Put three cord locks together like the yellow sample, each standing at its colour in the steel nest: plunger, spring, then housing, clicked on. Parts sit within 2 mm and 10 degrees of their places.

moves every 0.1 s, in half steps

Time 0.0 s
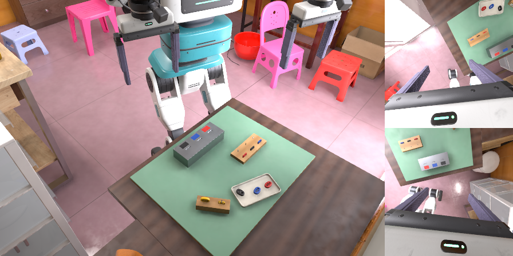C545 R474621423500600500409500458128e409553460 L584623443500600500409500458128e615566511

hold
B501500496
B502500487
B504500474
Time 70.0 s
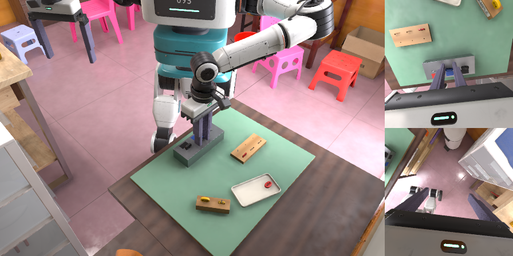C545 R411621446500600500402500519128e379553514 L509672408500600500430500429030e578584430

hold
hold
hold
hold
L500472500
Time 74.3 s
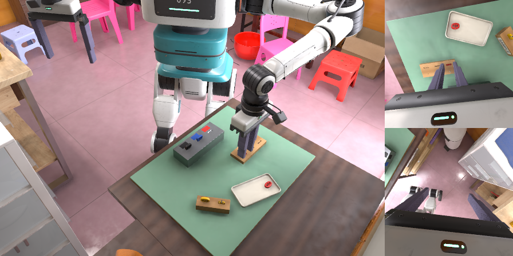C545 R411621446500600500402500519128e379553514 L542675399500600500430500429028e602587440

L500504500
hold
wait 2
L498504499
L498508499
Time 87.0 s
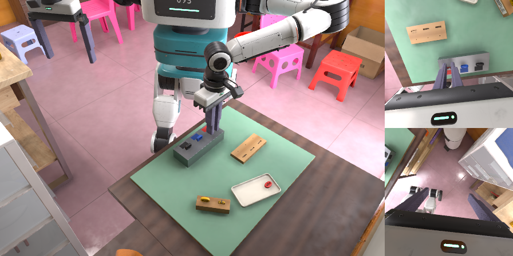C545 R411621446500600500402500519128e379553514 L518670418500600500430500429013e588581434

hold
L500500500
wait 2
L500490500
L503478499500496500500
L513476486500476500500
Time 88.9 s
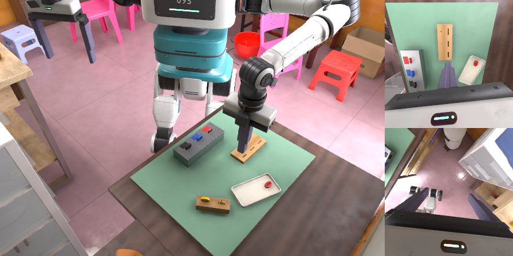C545 R411621446500600500402500519128e379553514 L539667393499600500586501448000e596579438

L529506465499420497500
L529508465500418500500
L531510466500418500500e498500499
L534512463500420500500e496498499
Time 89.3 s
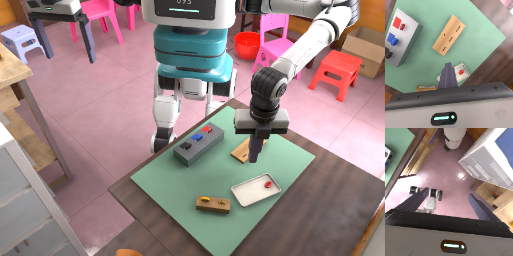C545 R411621446500600500402500519128e379553514 L545668386500600501600500501000e596580438

L533512459498420499500
L533520459498424499500
L534526463500432500500
L523526476500454500500e498526493
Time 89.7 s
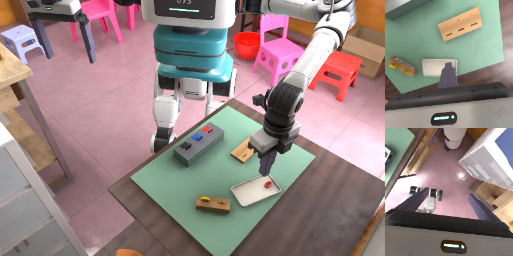C545 R411621446500600500402500519128e379553514 L553673377500600501581500559000e594582436

L510522489498478499500e502526494
L503516497498492499500
L501510498
L500506500500500500500
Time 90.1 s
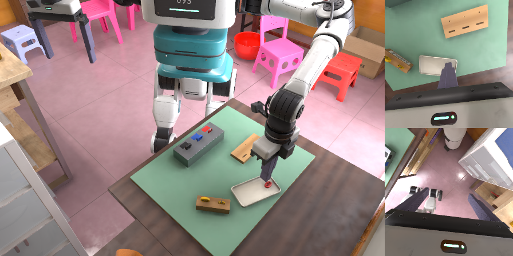C545 R411621446500600500402500519128e379553514 L554676376500600500577500564000e594586436

L498504499
hold
L500500500
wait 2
L510502489
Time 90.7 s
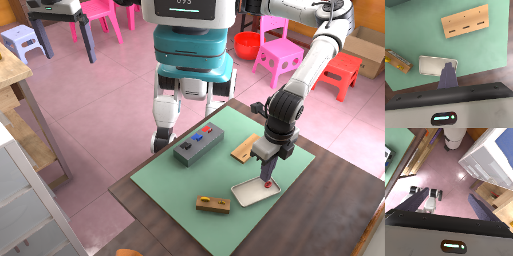C545 R411621446500600500402500519128e379553514 L554677376500600500577500564000e594586435

L520506479500498500500
L513510486
L504512495
L501510498
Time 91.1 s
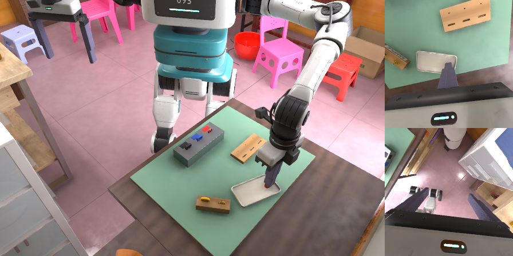C545 R411621446500600500402500519128e379553514 L556679373500600500576500564000e593588435

L500506500
L496504499
L492502497
L491502497
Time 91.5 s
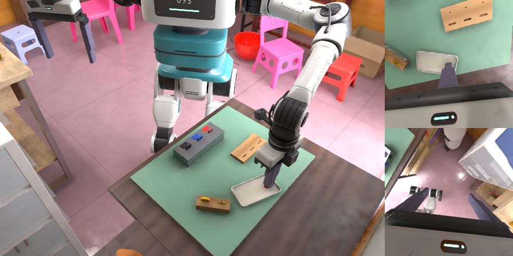C545 R411621446500600500402500519128e379553514 L556679373500600500577500564000e592589434

L492502497
hold
L498500499500500500529
L498492499
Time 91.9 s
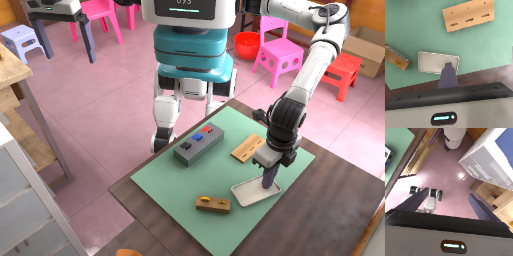C545 R411621446500600500402500519128e379553514 L555679372500600500577500564000e591589434

L497482501
L494480506
L492484512
L492496510
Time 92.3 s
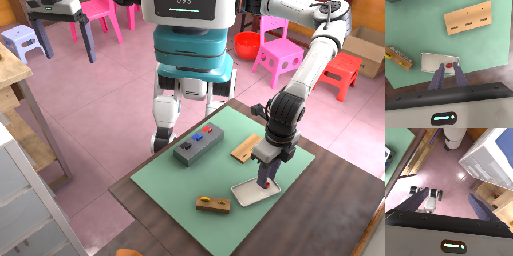C545 R411621446500600500402500519128e379553514 L553676374500600500577500564029e592587435

L496504505
L499506502
L500504500
hold
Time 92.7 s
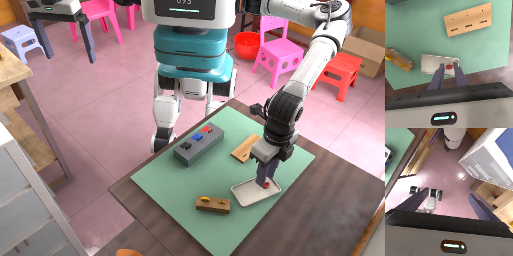C545 R411621446500600500402500519128e379553514 L553676374500600500577500564029e592587435

hold
hold
L502506501
L501512503
L502516501
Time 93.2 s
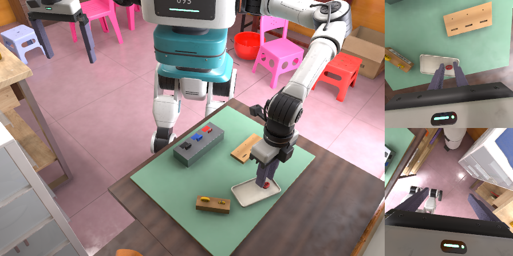C545 R411621446500600500402500519128e379553514 L553678375500600500577500564029e592587434

L500518500
L500514500
L500508500
hold
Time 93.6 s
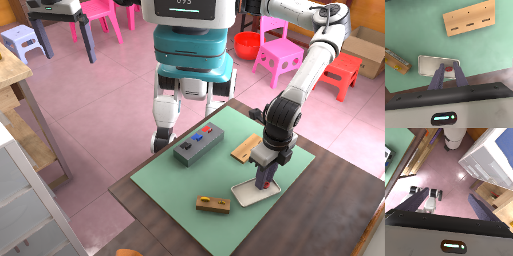C545 R411621446500600500402500519128e379553514 L553681375500600500577500564029e592589434

hold
L500500500500500500492
hold
hold
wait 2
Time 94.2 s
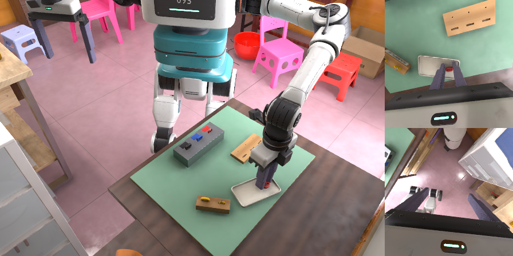C545 R411621446500600500402500519128e379553514 L553681375500600500577500564024e592589434

hold
L500500500500500500497
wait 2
L500486500500502500500
L499472502500510500500
L491458514500536500500
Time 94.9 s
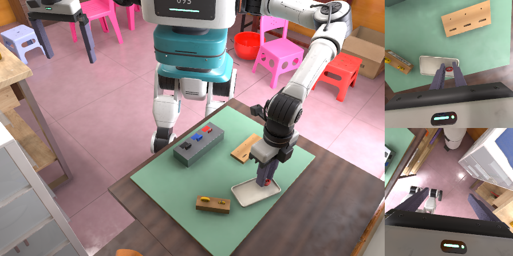C545 R411621446500600500402500519128e379553514 L553678375500600500579500562024e593588435

L481452525500566500500
L474460531500580500500
L471472535502584501500e506484506
L471482535500586500500e506486506
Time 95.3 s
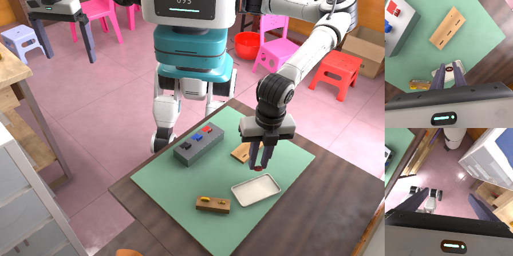C545 R411621446500600500402500519128e379553514 L547669382500600500600500501024e595583437

L473488535500586500500e505492504
L474490533500584500500
L474490533502584501500
L476492534502586501500
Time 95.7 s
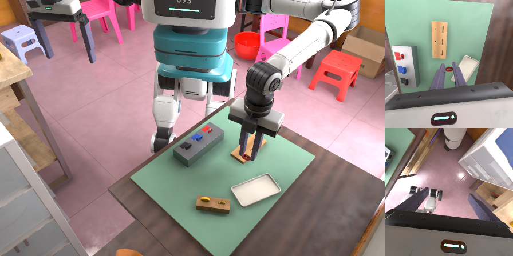C545 R411621446500600500402500519128e379553514 L541666390500600500580500440024e597582438

L476494532500586500500
L474494531500586500500
L474496533501584498500e494494498
L474496533502584501500e494494498
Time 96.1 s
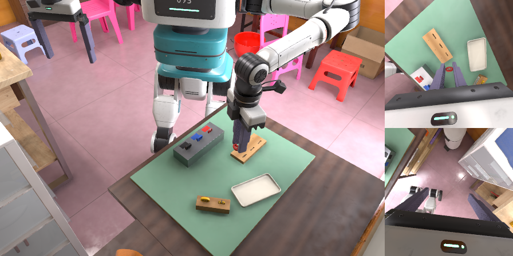C545 R411621446500600500402500519128e379553514 L536665397500600500527499404024e597582438

L471496535502586501500e496498499
L471498536500586500500e493504496
L470502538500584500500e493502496
L468508544502584501500e489502494
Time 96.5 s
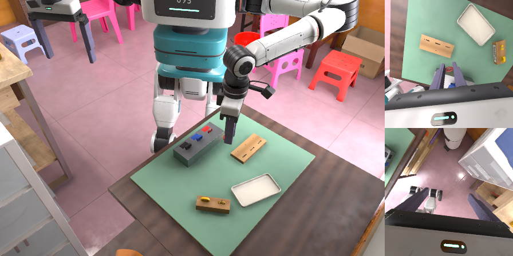C545 R411621446500600500402500519128e379553514 L529665405500600500462500407024e596582437

L466514543502580501500
L475520530500558500500
L489524513500532500500
L498520506500514500500
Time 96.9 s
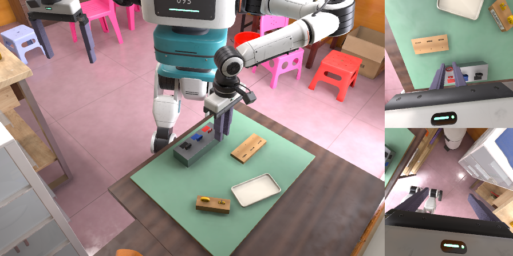C545 R411621446500600500402500519128e379553514 L525670411500600500430500428024e593584436

L499512502
L500508500
hold
L500502500
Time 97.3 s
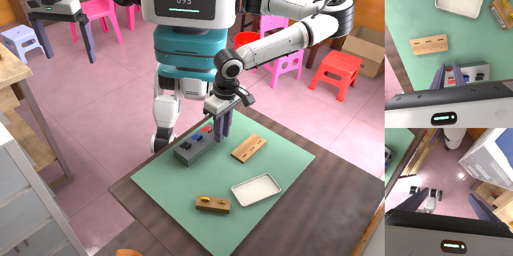C545 R411621446500600500402500519128e379553514 L525671411500600500430500429024e593585435

hold
hold
L500506500
L500514500
L500514500
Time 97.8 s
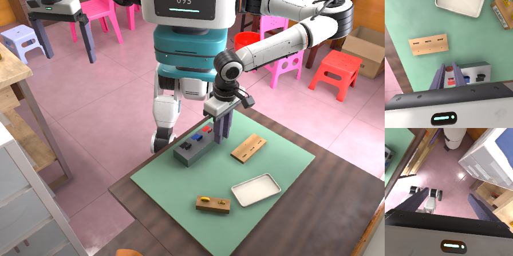C545 R411621446500600500402500519128e379553514 L525673411500600500430500429024e593586435

L500512500
L499512502
L497512501
L497510503
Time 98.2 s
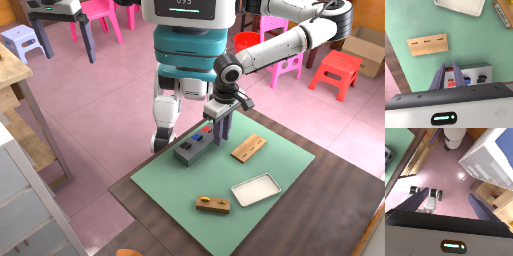C545 R411621446500600500402500519128e379553514 L525675411500600500430500428024e593587435

L494508504
L494506506
L494506506
L494504506
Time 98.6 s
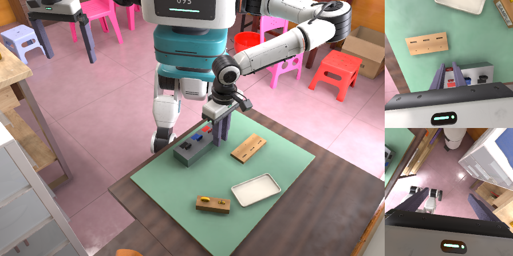C545 R411621446500600500402500519128e379553514 L524676412501600499430500428024e592587434

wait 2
L496502505
L499500502
L503496497
L503486497
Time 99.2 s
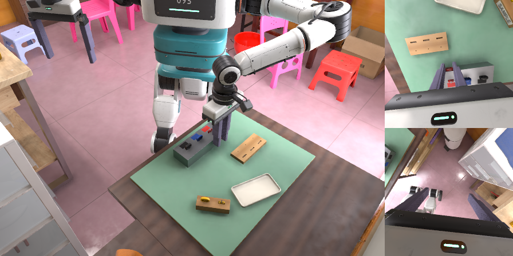C545 R411621446500600500402500519128e379553514 L524676412500600500430500428024e592587434

L503476497
L499460502
L494448506
L482458517e491474501
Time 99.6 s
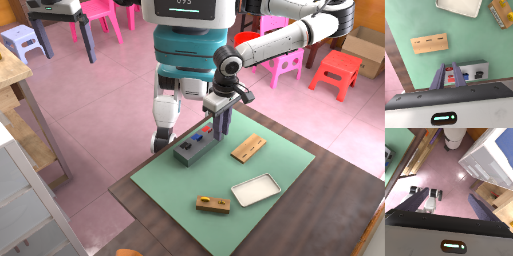C545 R411621446500600500402500519128e379553514 L524668412500600500430500429024e593584436

L471478528e480480495
L471496528e479488493
L478506520e486500493
L488510511e493504496
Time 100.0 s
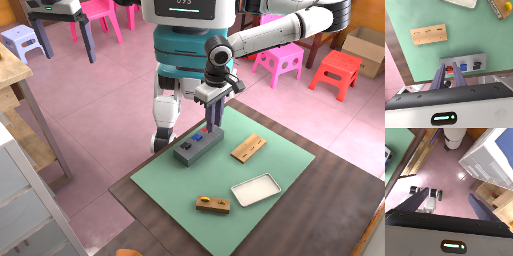C545 R411621446500600500402500519128e379553514 L518666417500600500430500429024e589581434

L497508503
L500506500
L500504500
hold
